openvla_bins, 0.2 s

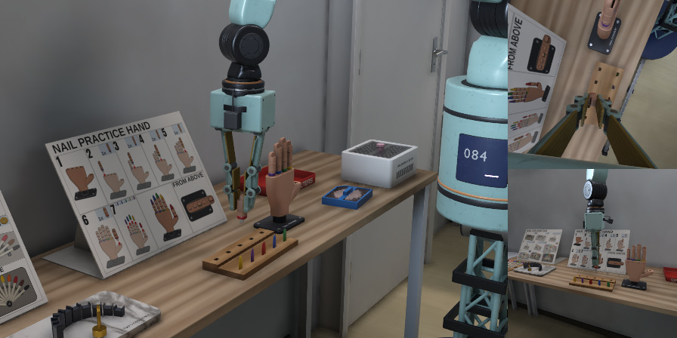R -27 67 1562, -2 96 27, 92 13 -38, 19. Camera 623, 0 -96 -28

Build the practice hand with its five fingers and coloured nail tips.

136 105 137 129 78 115 1
